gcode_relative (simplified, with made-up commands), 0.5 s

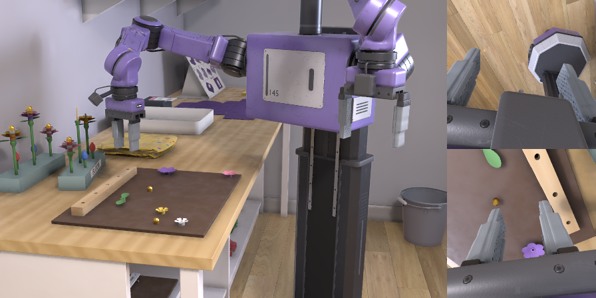R 501 -257 133, -1 -1 -100, 16 -99 1, 42. L 455 402 254, 0 0 -100, 0 -100 0, 94. Base. Camera 1353 845 484, -72 -64 -26, -67 74 0

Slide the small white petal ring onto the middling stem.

T1 G91 G1 X27.7 Y109.3 Z-33.5 A-0.2 B0.0 C4.4 S41.8
